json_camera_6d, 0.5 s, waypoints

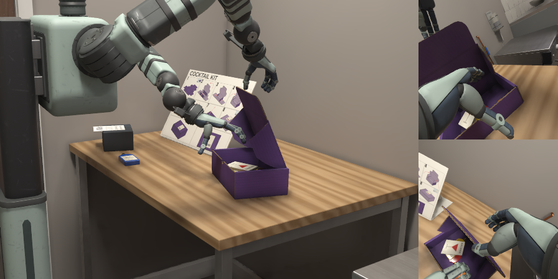R 134 -155 1575, -24 81 54, 87 -6 49, 50, tips 13 8 104, 18 70 105, 4 71 105, -11 71 102. L 39 26 1558, 26 96 -11, -97 26 -5, 81, tips 13 25 94, 18 -103 95, 3 -104 96, -10 -104 93. Base. Camera 1307, 1 -97 -25
{"right": {"position": [0.134, -0.155, 1.575], "rotation": [-0.425, -0.587, 0.689, 0.872, -0.061, 0.486], "gripper": 0.050, "thumb": [0.013, 0.008, 0.104], "index": [0.018, 0.070, 0.105], "middle": [0.004, 0.071, 0.105], "ring": [-0.011, 0.071, 0.102]}, "left": {"position": [0.039, 0.026, 1.558], "rotation": [0.019, -0.121, -0.992, -0.965, 0.257, -0.050], "gripper": 0.081, "thumb": [0.013, 0.025, 0.094], "index": [0.018, -0.103, 0.095], "middle": [0.003, -0.104, 0.096], "ring": [-0.010, -0.104, 0.093]}, "base": [0.000, 0.000, 0.000]}

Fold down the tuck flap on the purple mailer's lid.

{"right": {"position": [0.134, -0.155, 1.575], "rotation": [-0.425, -0.587, 0.689, 0.872, -0.061, 0.486], "gripper": 0.050, "thumb": [0.013, 0.008, 0.104], "index": [0.018, 0.070, 0.105], "middle": [0.004, 0.071, 0.105], "ring": [-0.011, 0.072, 0.102]}, "left": {"position": [0.028, 0.056, 1.546], "rotation": [0.013, 0.136, -0.991, -1.000, 0.002, -0.013], "gripper": 0.081, "thumb": [0.013, 0.025, 0.094], "index": [0.018, -0.103, 0.095], "middle": [0.003, -0.104, 0.096], "ring": [-0.010, -0.104, 0.093]}, "base": [0.000, 0.000, 0.000]}
